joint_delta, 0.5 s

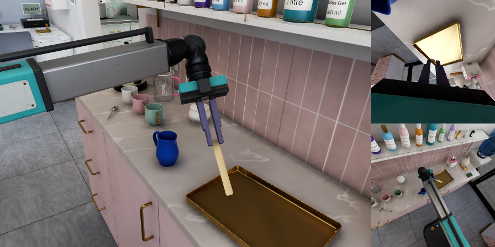R joints -1 95 274 -39 -102 -67, 805 -147 1036, -13 -62 -78, 90 -40 17, 17. Torso joints 653. Camera 386 -646 1413, 49 75 -45, 84 -54 1

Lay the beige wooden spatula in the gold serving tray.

R502420534357546385494
